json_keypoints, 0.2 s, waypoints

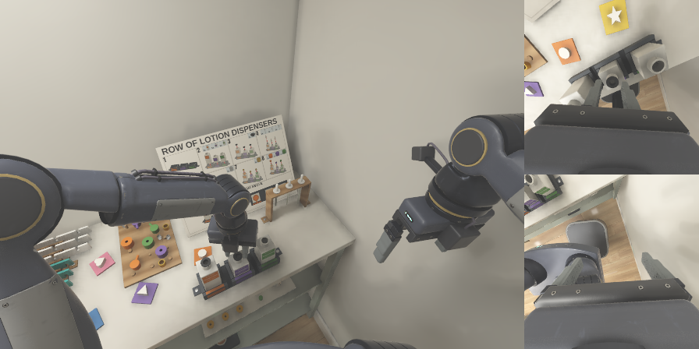R 219 -310 311, 0 0 -100, 0 -100 0, 110. L 378 -4 109, 0 0 -100, -27 -96 0, 35. Base. Camera 53 -15 697, 71 -12 -69, -17 -98 0
{"right": {"points": [218.8, -309.7, 431.5, 218.8, -244.5, 311.6, 218.4, -374.5, 311.4]}, "left": {"points": [378.1, -4.4, 228.9, 370.6, -31.0, 108.9, 385.3, 22.4, 109.0]}, "base": [0.0, 0.0, 0.000]}

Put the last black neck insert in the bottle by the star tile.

{"right": {"points": [218.2, -309.9, 431.4, 218.3, -244.7, 311.5, 218.0, -374.7, 311.3]}, "left": {"points": [393.3, 13.4, 257.3, 388.9, -13.9, 137.3, 394.1, 41.2, 137.3]}, "base": [0.5, -0.4, 0.000]}
